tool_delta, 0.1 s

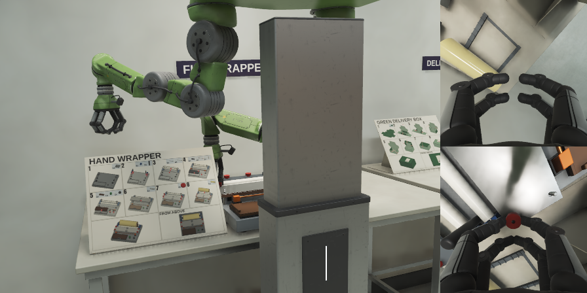R -39 349 1350, 1 100 0, -28 0 -96, 19, tips 19 -18 146, 18 18 147, -18 5 142, -18 -5 142. L -425 151 1367, 0 100 0, -60 0 -80, 14, tips 18 15 131, 18 -15 131, -18 -15 130, -18 15 131. Base. Camera 462, -1 15 99, 100 4 0

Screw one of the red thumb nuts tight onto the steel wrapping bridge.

R501492500500500555485t500522490i500467484m500482489r500518489 L500500500t500500500i500500500m500500500r500500500 B500500500
